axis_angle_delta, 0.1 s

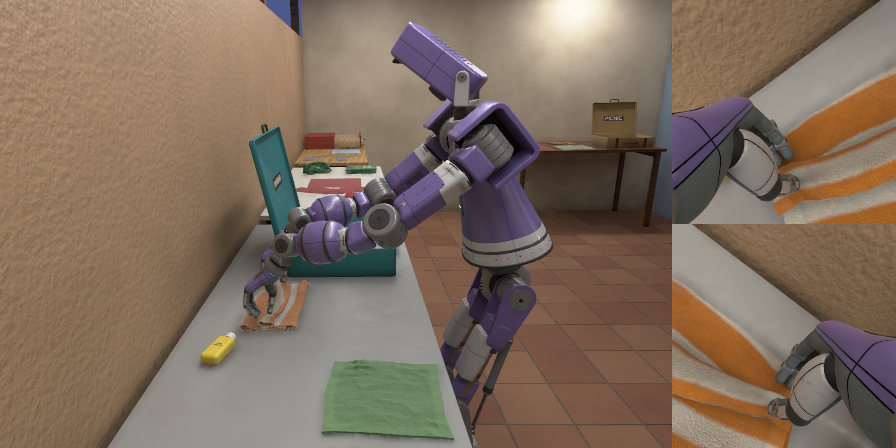R 621 -125 49, -10 0 -100, 100 0 -10, 20, tips 15 28 125, 20 64 125, 4 63 125, -13 64 122. L 629 106 49, -9 0 -100, -100 1 9, 19, tips 15 -29 125, 21 -63 125, 4 -64 126, -13 -63 122. Base. Camera 378 1394 683, 2 -96 -28, -100 -2 -2

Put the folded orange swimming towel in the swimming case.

right position: 0.5 0.0 0.0; rotation: 0.01 -1.00 0.00 2.2; gripper: 2.8; thumb: 0.0 -0.5 0.0; index: 0.1 0.6 0.0; middle: 0.0 0.7 0.0; ring: 0.0 0.7 0.0
left position: 0.5 0.0 0.0; rotation: 0.01 -1.00 0.00 2.2; gripper: 2.7; thumb: 0.0 0.5 0.0; index: 0.0 -0.6 0.0; middle: 0.0 -0.6 0.0; ring: 0.0 -0.7 0.0
base: 0.0 0.0 0.0
